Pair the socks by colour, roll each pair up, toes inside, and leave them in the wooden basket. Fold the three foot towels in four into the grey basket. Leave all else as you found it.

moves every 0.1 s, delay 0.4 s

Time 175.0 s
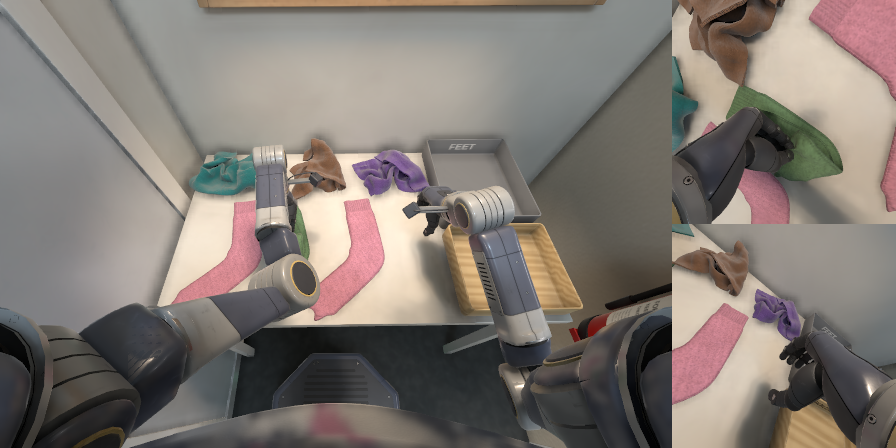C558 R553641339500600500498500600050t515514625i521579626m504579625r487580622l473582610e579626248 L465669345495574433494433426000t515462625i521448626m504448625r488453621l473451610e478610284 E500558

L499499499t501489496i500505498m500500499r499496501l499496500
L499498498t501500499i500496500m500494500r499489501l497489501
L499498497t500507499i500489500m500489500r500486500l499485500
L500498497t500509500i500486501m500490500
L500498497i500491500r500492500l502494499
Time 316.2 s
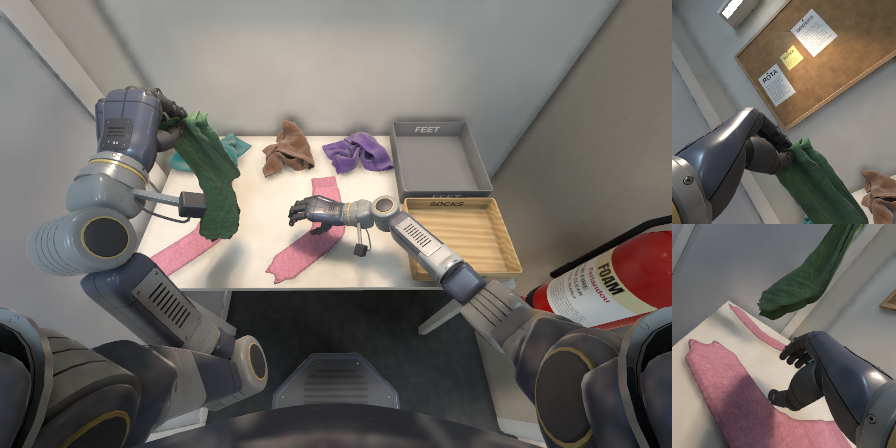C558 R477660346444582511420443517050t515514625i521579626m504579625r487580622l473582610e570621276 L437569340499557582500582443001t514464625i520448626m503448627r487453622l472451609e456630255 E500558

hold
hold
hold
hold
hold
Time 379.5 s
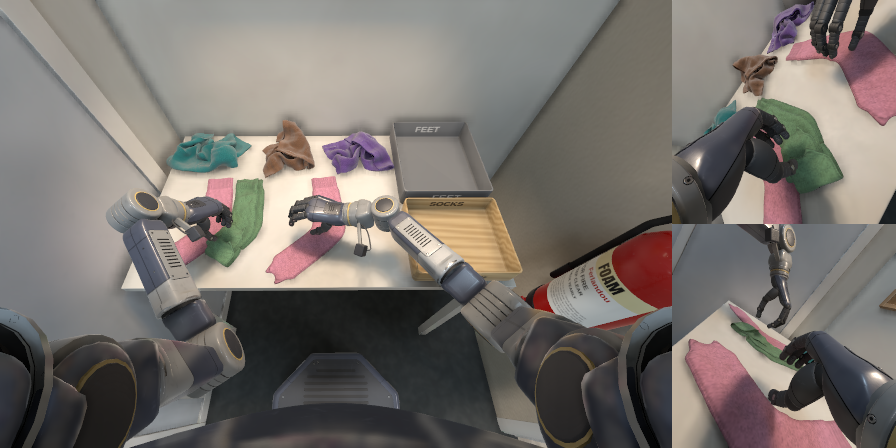C558 R477660346444582511420443517050t515514625i521579626m504579625r487580622l473582610e570621276 L421658341496600494453493412034t515477625i521427626m504429625r488429622l472427609e445630260 E500558

L500513499490501506500
L500512498492501505500m500501500
L500510498494500504500
hold
hold
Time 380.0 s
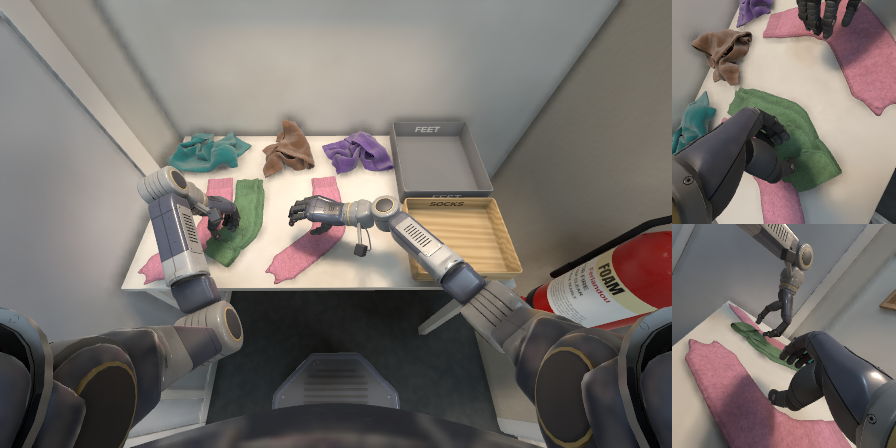C558 R477660346444582511420443517050t515514625i521579626m504579625r487580622l473582610e570621276 L422664343483595472452467419030t515475624i521430625m504430625r488430622l472428609e444627269 E500558

L500499498500500500500
L500500498
Lt500497500i500505500m500504500r500505500l500504500
Lt500496500m500505500r500506500l500505500
L500500498i500506500m500505500r500506500l500505500
L499500497t500497500i500506500m500505500r500506500l501505500
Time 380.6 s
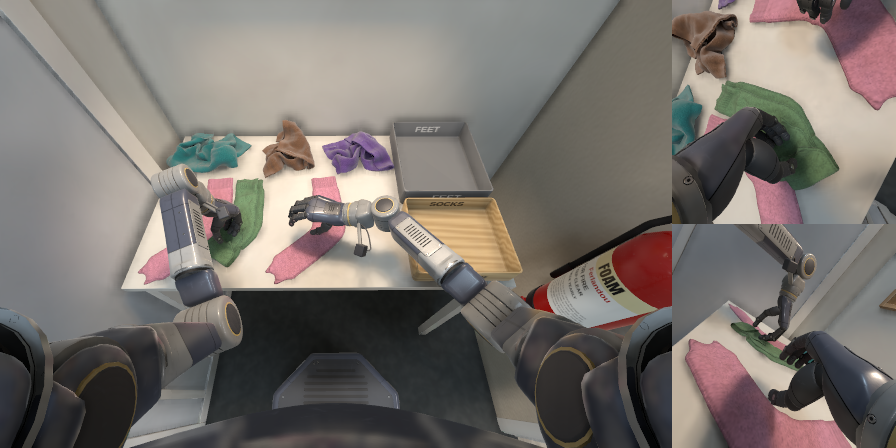C558 R477660346444582511420443517050t515514625i521579626m504579625r487580622l473582610e570621276 L422668342479591465453459422030t515476624i521430625m504431625r488430622l472428609e444626271 E500558

L499500496t500497500i500506500m500505500r500506500l501505500
L498500496t500497500i500506500m500505500r500506500l500505500
L498500496t500496500i500506500m500505500r500506500l500505500
L498500496t499496500i500506500m500505500r500506500l500505500
L498500495t499496500i500506500m500505500r500506500l500505500
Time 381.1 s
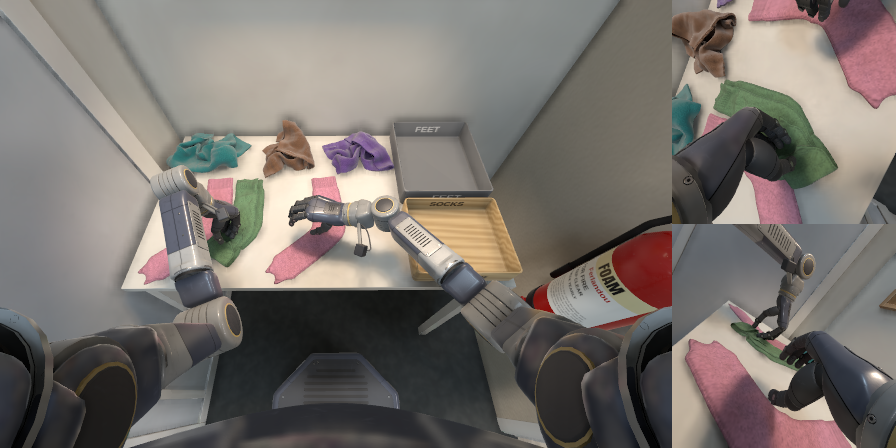C558 R477660346444582511420443517050t515514625i521579626m504579625r487580622l473582610e570621276 L421668341479591465453459422018t515471624i521438626m504438625r488438622l472435609e444626271 E500558

L498500495t500496500i500507499m500505500r500506499l500505500
L499501496t500496501i500507499m500505500r500506499l500505500
L499501496t500496501m500505500l500505500
L498500496t500495500m500506500l500506500
Lt500492500
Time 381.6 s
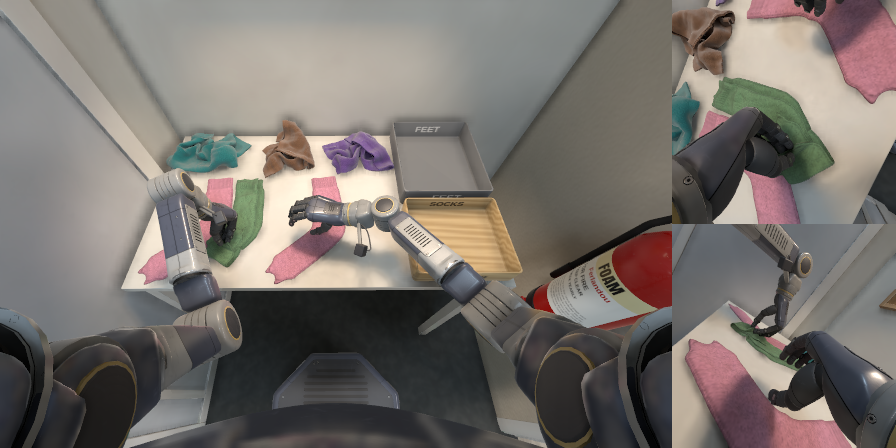C558 R477660346444582511420443517050t515514625i521579626m504579625r487580622l473582610e570621276 L420669339479591465453459422004t515466624i521447626m504446626r488448622l472443609e444626269 E500558

L500500498t500491499
L500500498t501490499
Lt501492497i500503499m500503498
Lt501486496i499506498m500504498
Lt502483494i499509497m500504498
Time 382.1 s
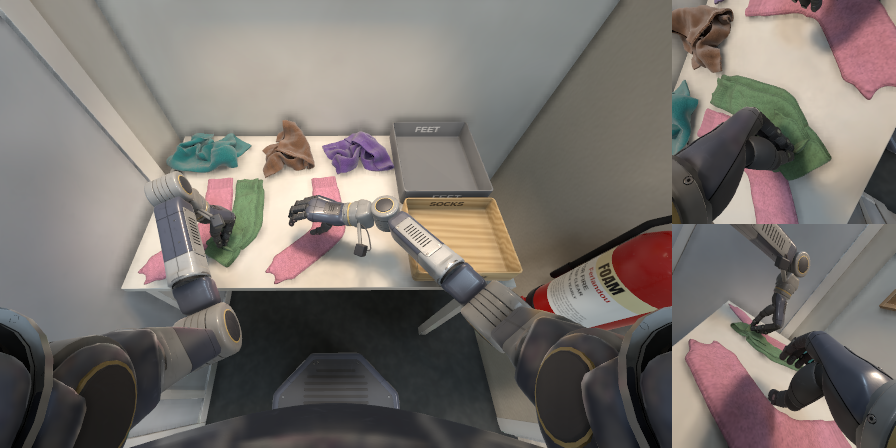C558 R477660346444582511420443517050t515514625i521579626m504579625r487580622l473582610e570621276 L419669338479591465453459422000t514462626i521452625m504452626r488453621l472451609e444627268 E500558

hold
hold
L500496498502500499500
L499492496505500498500
L497488493507500496500
L496486492509500494500
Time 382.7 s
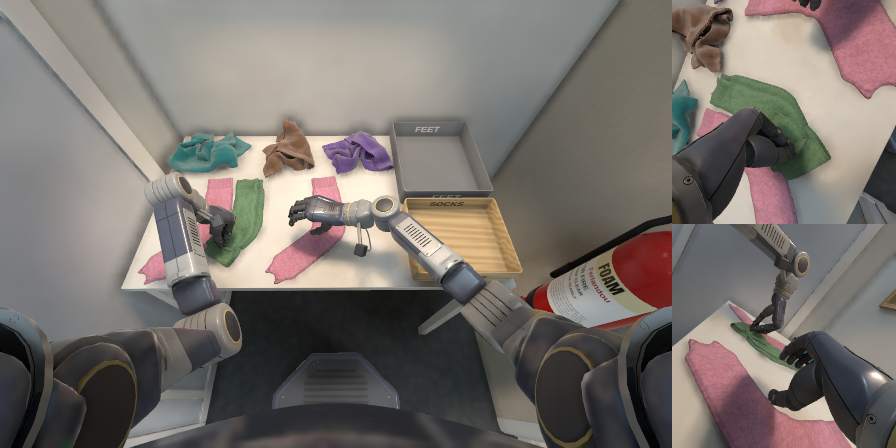C558 R477660346444582511420443517050t515514625i521579626m504579625r487580622l473582610e570621276 L419669338479591465453459422000t514458625i522451625m503453626r488453621l472451609e444627268 E500558

L495488491511500493500
L494491489512500493500
L493492488512500493500
L493493487512500492500
L493495487511500493500
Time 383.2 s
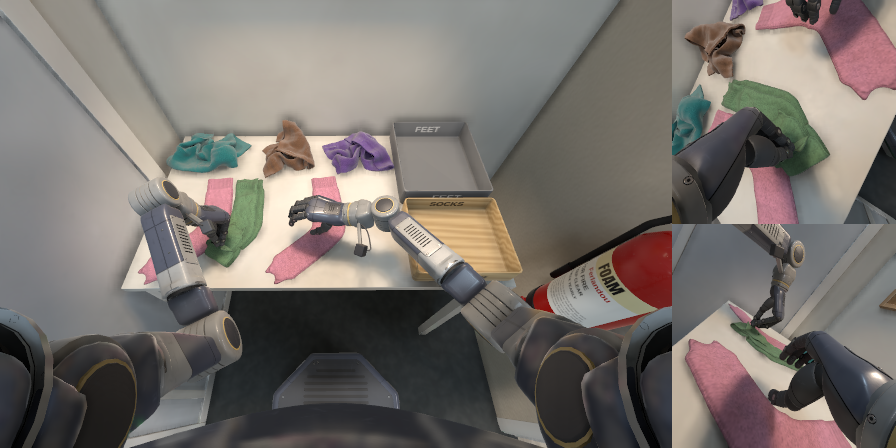C558 R477660346444582511420443517050t515514625i521579626m504579625r487580622l473582610e570621276 L418665336484595475451470418000t514458625i522452625m503453626r488453621l472451609e444628264 E500558

L493496488511500494500t501499499i499498500m501496499r500496500l500496500
L494497489509500495500
L496499491506500496500t501499499
L498499495504500497500
Lt501496498m500501500
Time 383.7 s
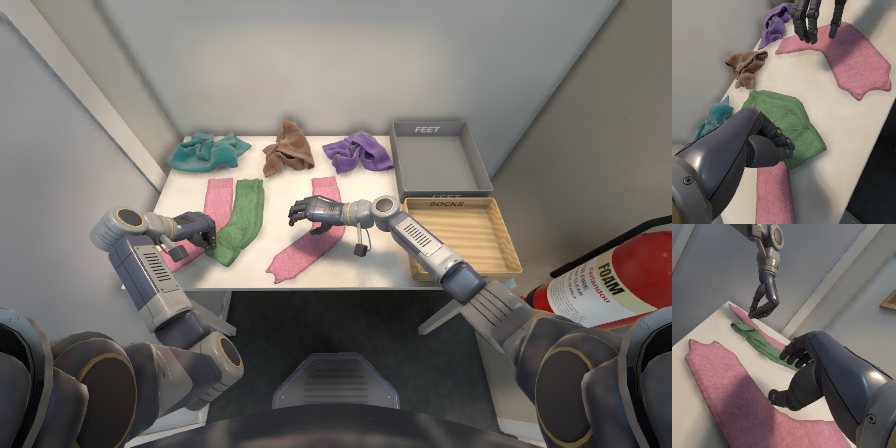C558 R477660346444582511420443517050t515514625i521579626m504579625r487580622l473582610e570621276 L415661331498600497449496414000t514458625i522452625m503453626r488453621l472451609e445631255 E500558

Lt501495498m500501500
hold
Lt501495499
Li500499500
hold
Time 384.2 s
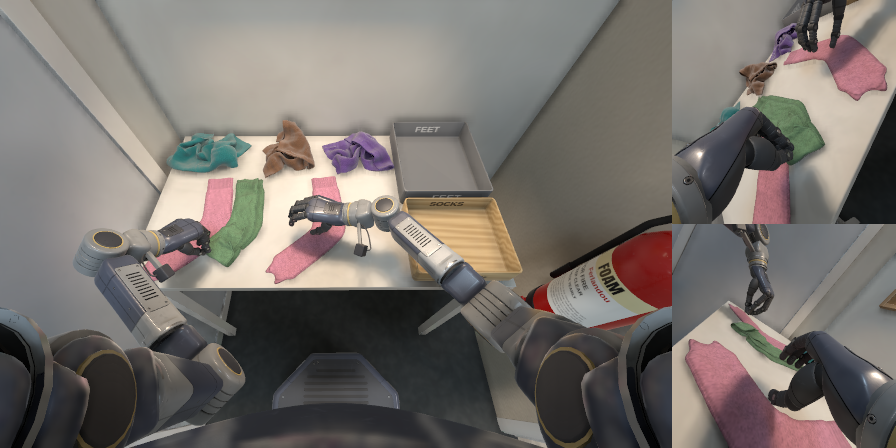C558 R477660346444582511420443517050t515514625i521579626m504579625r487580622l473582610e570621276 L413660328504600508449509415000t514460625i521452625m504450625r488449621l472447609e446631251 E500558

Li500498500
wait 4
Li501498500
hold
Lt501496498i501497500
hold
hold
Lt501494499i500498500
hold
hold
Lt501496499i500497500
hold
Lt501497498
hold
Lt501496499i501498500
Lt501494499i501499500m500501500
hold
Lt501496499i500497500
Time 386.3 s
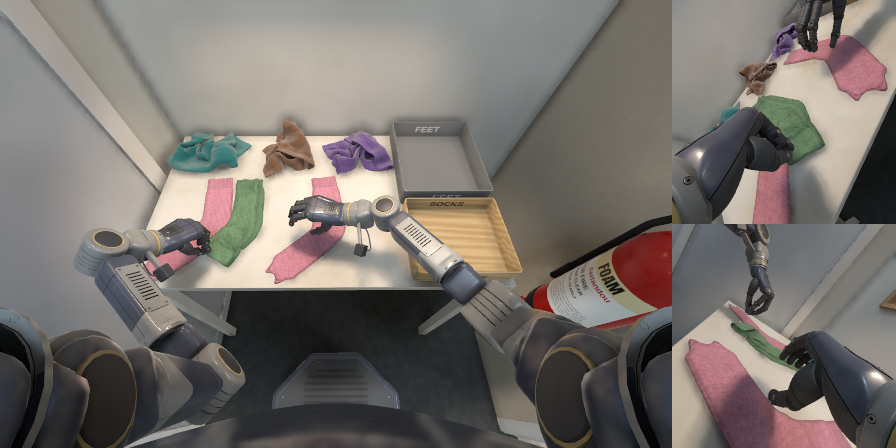C558 R477660346444582511420443517050t515514625i521579626m504579625r487580622l473582610e570621276 L413660328504600508449509415000t513460624i521451625m504450625r488449621l472447609e446631251 E500558

Lt501497499m500500499
Lm500500499
Lm500501500
Lt501495498m500501500
hold
Lt501496499
Lt501495499i501498500
hold
Lt501496499
Li500497500
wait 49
L503499502498500502500i501496501m500499500
L506497506495500503500t501501500i501493502m500495501r500496501l500496500
L509496510493500504500t501510500i501486502m500489501r500488501l500490500
L511497513492500505500t501516500i501482501m500485500r500484500l500488500
L511497514491500506500i500484499m500488499r500489499l500487500
L511498514490500506500i499491498m500492500r500493500
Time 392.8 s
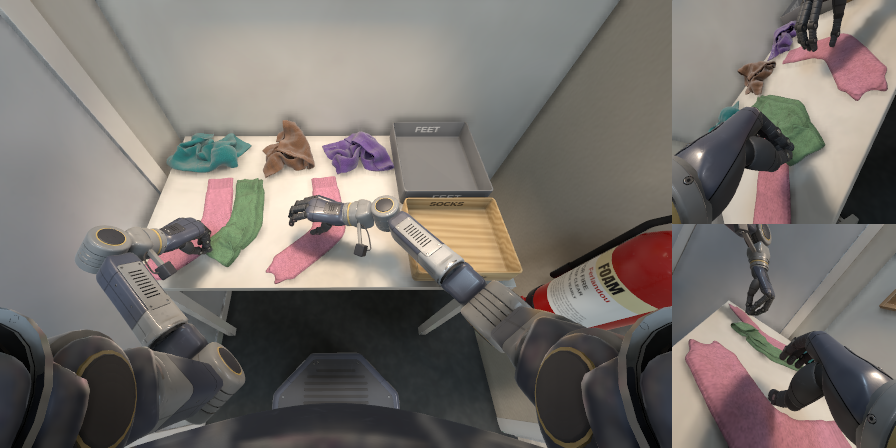C558 R477660346444582511420443517050t515514625i521579626m504579625r487580622l473582610e570621276 L414660328503600506449507414000t513460625i522451625m504450625r488449621l472447609e446631252 E500558

L511499514489500506500l501495500
L510500514489500507500
L510502514489500507500
L510505514489500507500t501499500
L509508513489500507500
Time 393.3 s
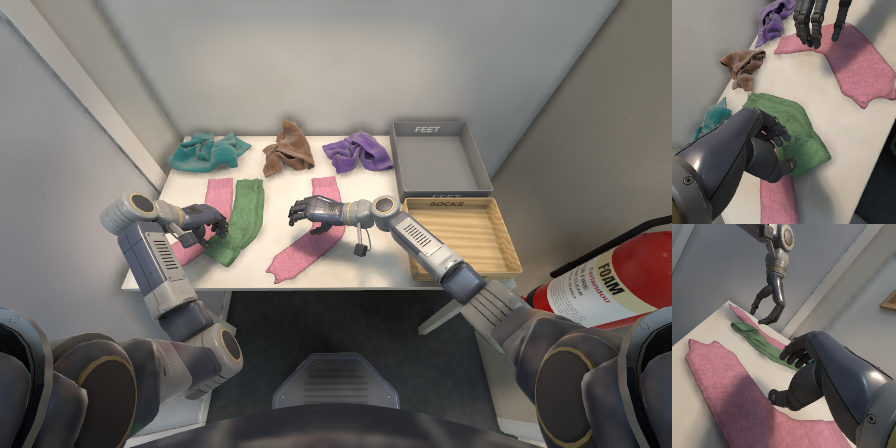C558 R477660346444582511420443517050t515514625i521579626m504579625r487580622l473582610e570621276 L419659336493599488449486415028t514475624i522432626m504433625r488432622l472431609e445630259 E500558

L507510510489500507500
L504511505490500506500
L502511501491500506500
L501511499494500505500
L500509499496500503500
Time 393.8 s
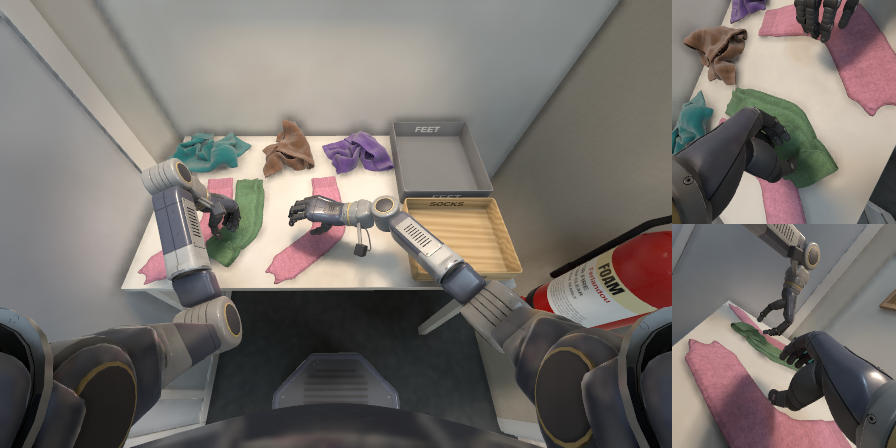C558 R477660346444582511420443517050t515514625i521579626m504579625r487580622l473582610e570621276 L423662343480592467453461421028t515475624i521431626m504432626r488431622l473430609e444626271 E500558

L500505498
hold
L500499499500500500500
hold
hold
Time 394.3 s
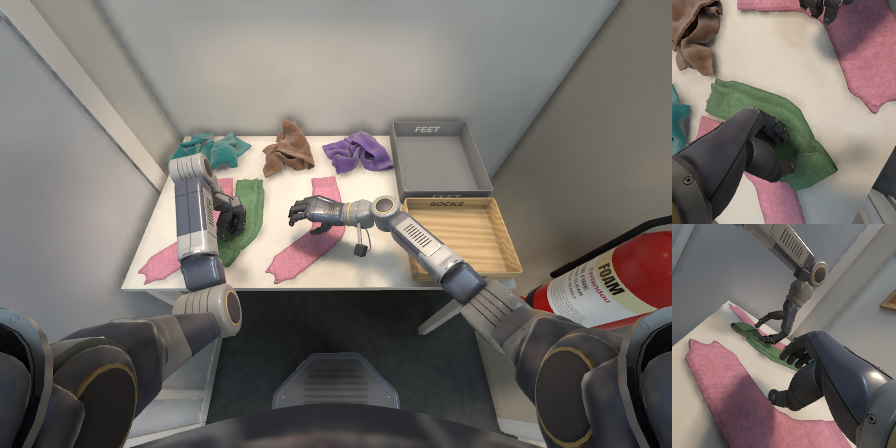C558 R477660346444582511420443517050t515514625i521579626m504579625r487580622l473582610e570621276 L424668343473585454457447427028t515475624i521431626m504432626r488431622l473430609e443623276 E500558

L500499498t500499500i500501500m500501500r500501500
L499500496
L497500494
L496499492
L496500491
L496500491
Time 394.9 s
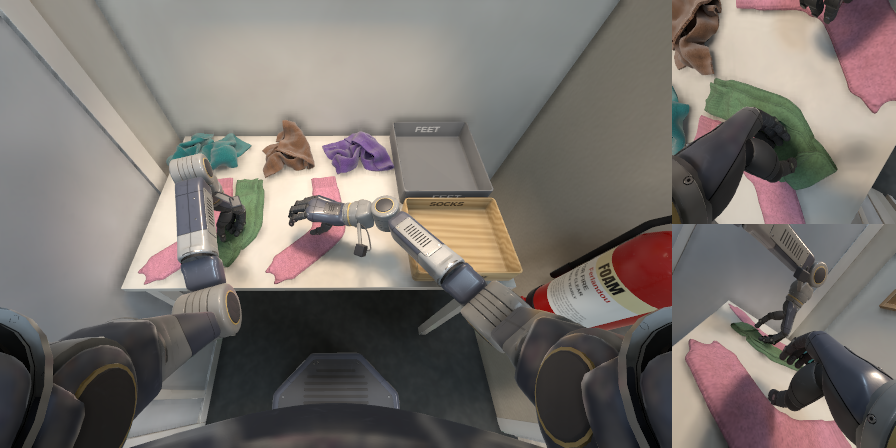C558 R477660346444582511420443517050t515514625i521579626m504579625r487580622l473582610e570621276 L423668343473585454457447427027t515474624i521432626m504432626r488431622l473430609e443623276 E500558

L496499492
L496500491
L495500491
L495500492
L497500494
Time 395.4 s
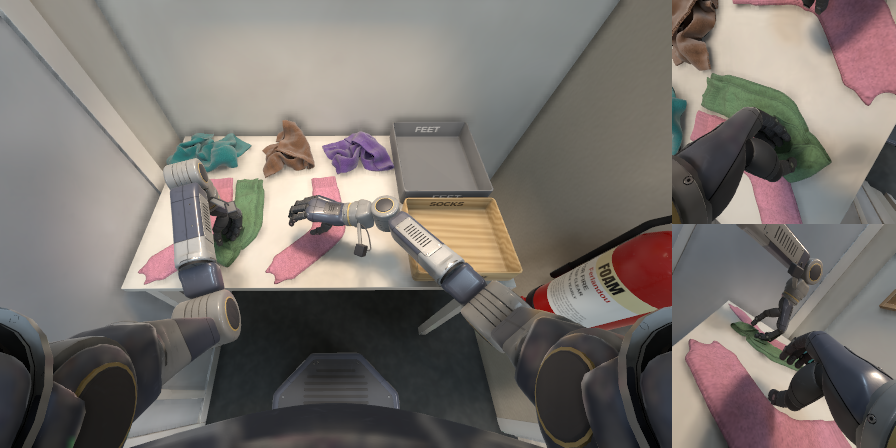C558 R477660346444582511420443517050t515514625i521579626m504579625r487580622l473582610e570621276 L422668340473585454457447427026t515474624i521432626m504433625r488432622l473430609e443624274 E500558

L498499496
L499499497
hold
hold
hold
